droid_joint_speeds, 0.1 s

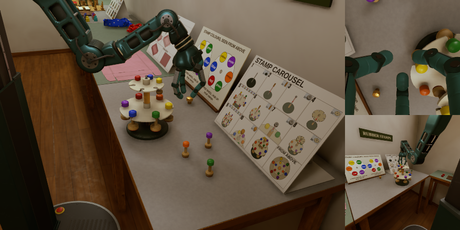R joints 0 21 103 -11 -85 -165, 536 -16 1038, -1 1 -100, -96 29 1, 31, tips 0 -24 152, 21 12 153, -21 12 152. Torso joints 828. Base. Camera 452 -903 1451, 4 87 -49, 100 -3 2

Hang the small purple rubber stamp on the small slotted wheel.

[0.24, 0.31, -1.09, 0.04, 0.78, 0.02, 0.79, 0.000, 0.000, 0.000, 0.000, 0.000, 0.000, 0.000, 0.000, 0.000, 0.000, 0.000, 0.000, 0.00]
